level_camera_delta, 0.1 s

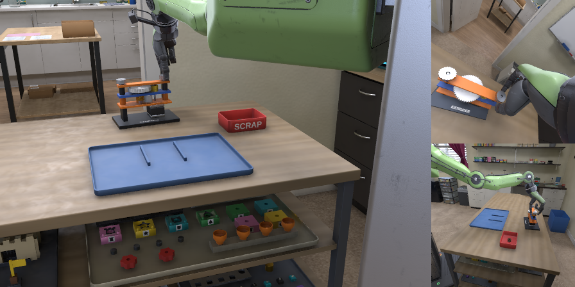R -141 258 1218, 12 99 -9, -21 12 97, 19, tips 15 23 124, 15 71 125, 7 43 66, -9 41 59. Base. Camera 1245, 0 36 93, 100 1 0

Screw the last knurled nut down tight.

R499501499510452476499t500502500i500499500m499500507r499499506 B500500500
